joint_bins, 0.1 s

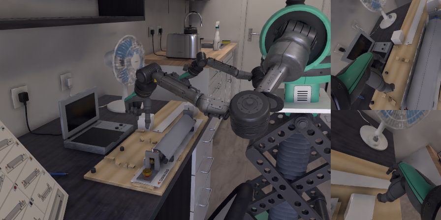R joints 21 31 -20 111 8 -88 46, 512 -244 98, -1 -1 -100, 93 -36 -1, 47, tips 15 4 123, 14 88 122, 6 44 74, -10 40 66, -21 39 59. L joints 26 52 -17 103 70 -69 -20, 507 273 140, -1 0 -100, -75 66 1, 51, tips 15 -3 124, 15 -94 126, 6 -44 75, -10 -40 66, -22 -39 60. Torso joints 266. Base. Camera 98 1131 511, 33 -89 -33, -94 -35 0

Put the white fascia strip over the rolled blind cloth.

123 135 134 123 140 142 116 89 128 130 124 128 128 127 128 128 128 128 128 128 128 128 128 133 119 119 134 109 126 150 96 128 126 124 128 131 124 128 128 128 128 128 128 128 128 128 128 128 128 128
